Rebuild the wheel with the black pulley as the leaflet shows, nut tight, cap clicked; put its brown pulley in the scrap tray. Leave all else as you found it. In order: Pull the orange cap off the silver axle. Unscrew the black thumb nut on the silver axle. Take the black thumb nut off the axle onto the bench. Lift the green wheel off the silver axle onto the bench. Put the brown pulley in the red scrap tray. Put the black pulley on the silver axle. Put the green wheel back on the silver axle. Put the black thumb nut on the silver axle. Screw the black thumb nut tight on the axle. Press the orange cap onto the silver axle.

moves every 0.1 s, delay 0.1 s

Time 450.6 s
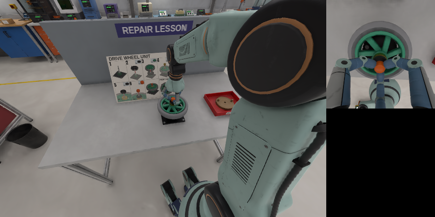C548 R511608362500600501596500473018t500481630i514507631m486508631e534514284

R500504500
R500502500
R500501500
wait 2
R500499500
R500496500
hold
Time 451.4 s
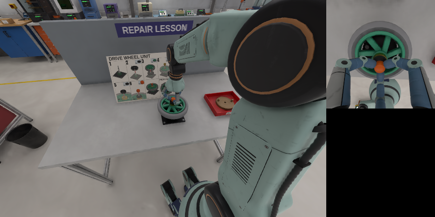C548 R512608362500600500596500473018t500481631i514507631m486508632e534514284

hold
R500498500t500510494i485492489m515492489
R500500500t500503498i494497497m506497497
Rt500499500i501500500m499500500
R500498500t500497500i503502500m497502500
R500489500t500495500i504503500m496503500
R500479500t500486503i516510503m484510503
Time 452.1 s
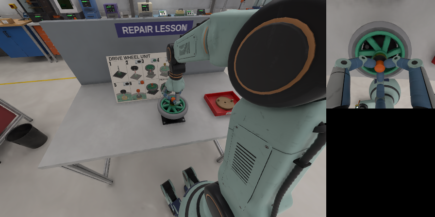C548 R512607362500600500596500473022t500479632i516508632m484508633e534514283

R500473501502500501500t500484510i520512512m480512512
R499471502505500502500t500484513
R498468503513500505500t500491509i509506508m491505508
R498467503521500507500i503502503
